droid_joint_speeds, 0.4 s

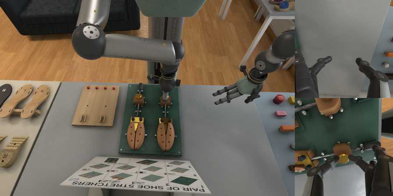R joints 78 5 -114 112 -71 -21 25, 309 9 63, 0 0 -100, -99 16 0, 22, tips 0 -21 144, 23 79 145, 0 19 146, -23 77 146. L joints 101 66 -125 127 -66 -11 58, 373 326 137, 0 0 -100, -2 100 0, 62, tips 0 41 145, 23 -102 129, 0 -39 146, -23 -102 129. Torso joints 902. Base. Camera 814 -42 775, -57 -5 -82, -5 100 -2

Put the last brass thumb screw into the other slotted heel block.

[0.01, 0.00, -0.01, 0.00, 0.02, 0.01, 2.08, 0.94, 0.000, 0.000, 0.000, 0.000, 0.000, 0.000, 0.000, 0.000, 0.000, 0.000, 0.000, 0.000, 0.00, 0.00, 0.00, 0.00, 0.00, 0.00, 0.00, 0.50, 0.000, 0.000, 0.000, 0.000, 0.000, 0.000, 0.000, 0.000, 0.000, 0.000, 0.000, 0.000, 0.002, 0.000, 0.000, 0.000]
